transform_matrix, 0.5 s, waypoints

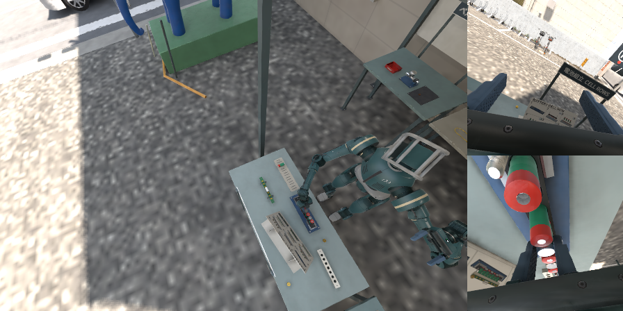R 539 -7 72, -1 50 -87, -100 0 1, 25. L 316 400 646, 99 8 -7, 9 -96 28, 110. Base. Camera 1011 118 1743, -7 -45 -89, -92 37 -12
right matrix: -0.003 -1.000 -0.005 0.539 -0.868 0.000 0.496 -0.007 -0.496 0.006 -0.868 0.072; gripper: 0.025
left matrix: 0.045 0.094 0.995 0.316 0.285 -0.955 0.077 0.400 0.957 0.280 -0.070 0.646; gripper: 0.110
base: 0.000 0.000 0.000

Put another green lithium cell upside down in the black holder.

right matrix: 0.004 -1.000 0.005 0.539 -0.869 -0.001 0.494 -0.008 -0.494 -0.007 -0.869 0.072; gripper: 0.040
left matrix: 0.045 0.093 0.995 0.316 0.285 -0.955 0.077 0.400 0.957 0.280 -0.070 0.646
